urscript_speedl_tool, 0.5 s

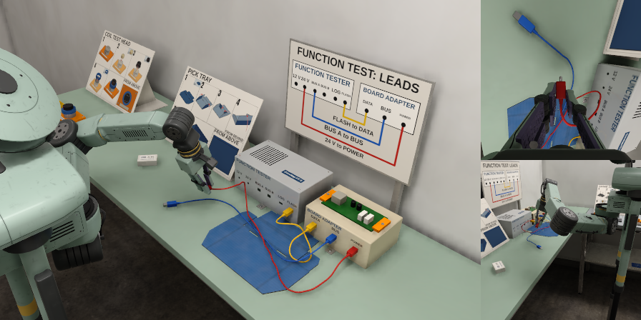R -99 791 1117, 24 94 23, 59 -33 73, 16. Base. Camera 909, 0 53 85, 100 0 0

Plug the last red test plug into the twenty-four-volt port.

speedl(in_tool([-0.017, 0.088, 0.042, 0.04, -0.01, 1.55]), a=5)
rq_move(255)
set_base([0.000, 0.000, 0.000])
